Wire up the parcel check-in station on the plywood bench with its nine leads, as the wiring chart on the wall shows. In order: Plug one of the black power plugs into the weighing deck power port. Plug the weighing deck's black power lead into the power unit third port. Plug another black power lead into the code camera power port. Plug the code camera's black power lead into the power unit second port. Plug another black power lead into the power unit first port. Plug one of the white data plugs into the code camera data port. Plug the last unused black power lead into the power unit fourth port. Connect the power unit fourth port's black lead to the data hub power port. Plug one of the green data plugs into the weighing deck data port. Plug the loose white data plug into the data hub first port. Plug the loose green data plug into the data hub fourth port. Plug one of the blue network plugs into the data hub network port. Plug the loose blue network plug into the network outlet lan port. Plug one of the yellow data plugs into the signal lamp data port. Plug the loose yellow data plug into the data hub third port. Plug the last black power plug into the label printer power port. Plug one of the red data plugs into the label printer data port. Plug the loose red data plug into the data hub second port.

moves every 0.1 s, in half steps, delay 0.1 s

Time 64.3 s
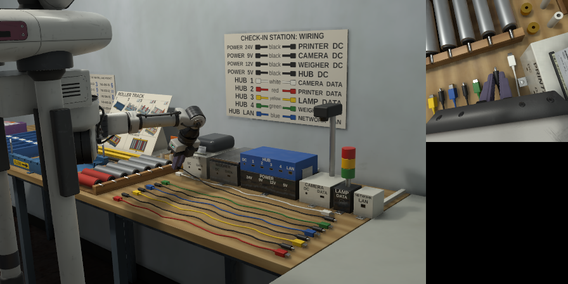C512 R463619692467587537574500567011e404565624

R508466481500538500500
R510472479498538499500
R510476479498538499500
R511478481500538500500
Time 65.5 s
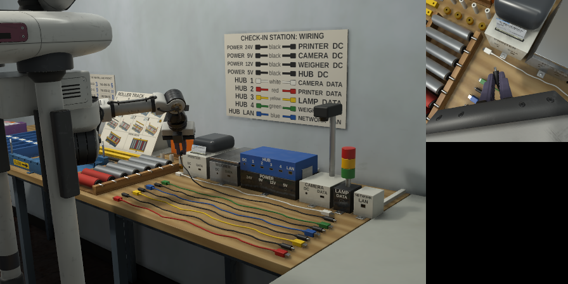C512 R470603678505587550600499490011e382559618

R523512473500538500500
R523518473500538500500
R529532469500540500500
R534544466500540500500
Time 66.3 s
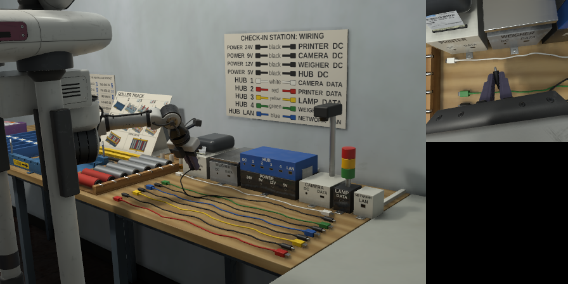C512 R483617666531586540579500438011e378568616

R549528526500512500500
R538514530
R523504522
R511500512500500500500
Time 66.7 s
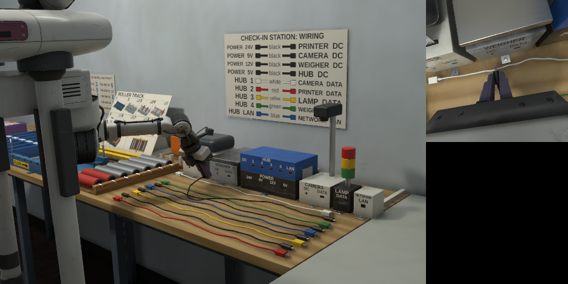C512 R493623670535586536572500430011e387571619

hold
hold
hold
R502500501
R505502504
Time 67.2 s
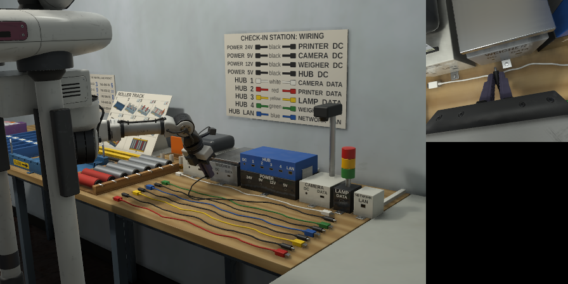C512 R495623672535586536572500430011e388571620

R506502508
R506502508
R509502508
R509500508
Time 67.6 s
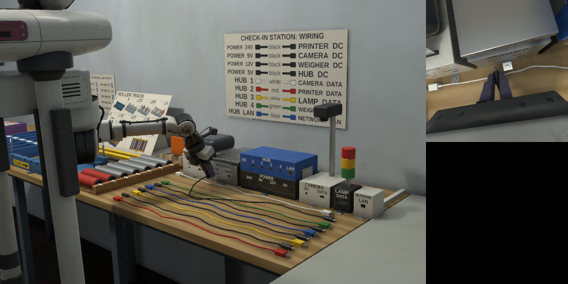C512 R496624673535586536572500430011e390572620

R508500509
R506500508
R509500508
R509500508
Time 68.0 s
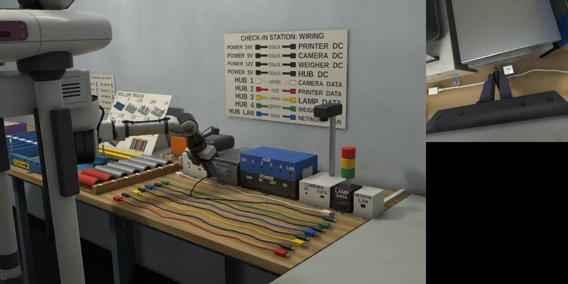C512 R498624675535586536572500430011e392572621

R509500508e510492503
R509500511
R512500513
R514500515
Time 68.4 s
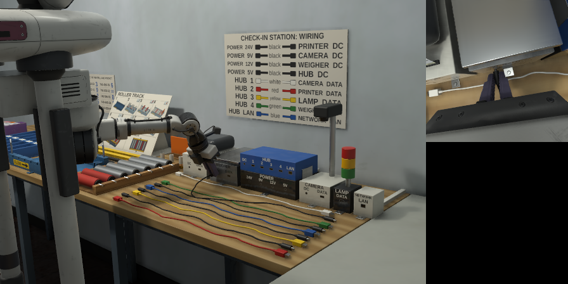C512 R499624676534587535572500431011e394571621

R515500516
R514500515
R517500517
R502502501503500497500
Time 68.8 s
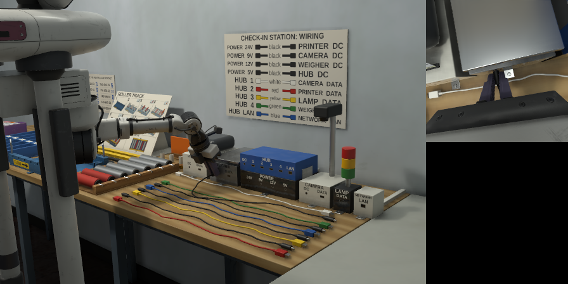C512 R499624677534588534572500431011e396571622

hold
hold
hold
hold
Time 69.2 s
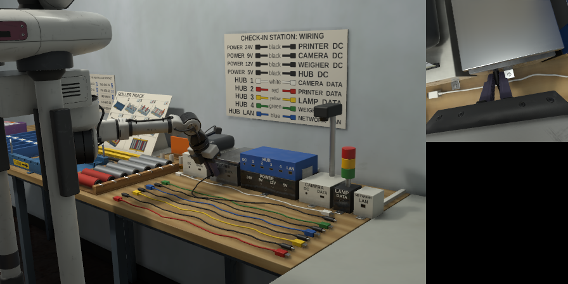C512 R499624677534587535572499431011e395571622

hold
R502500501503500500500
R500500500
R500500497501500498500
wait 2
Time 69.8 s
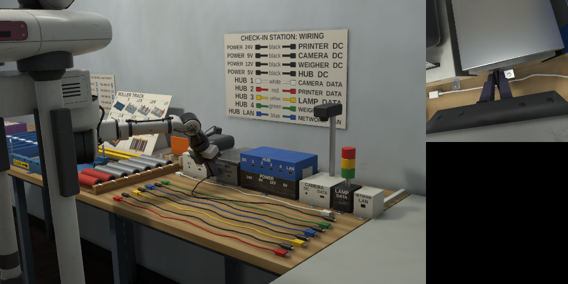C512 R499624677535587536572500431011e395571622

R498500499500502500510
R498500499500502500506
hold
hold
